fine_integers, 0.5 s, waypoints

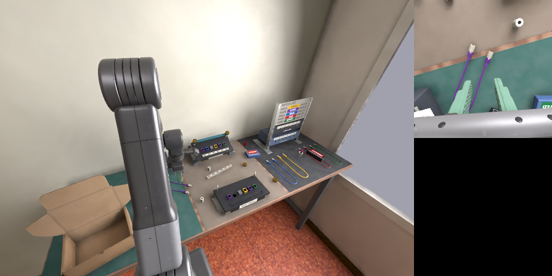R 477 -136 114, 0 0 -100, -98 19 0, 35. Base. Camera -88 -36 731, 75 -33 -57, -40 -92 0
47710,-13632,11413,19973,-24170,11,3506,0,0,0

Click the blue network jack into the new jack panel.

54735,3455,11434,18984,-25000,-59,3505,-1,-18,0
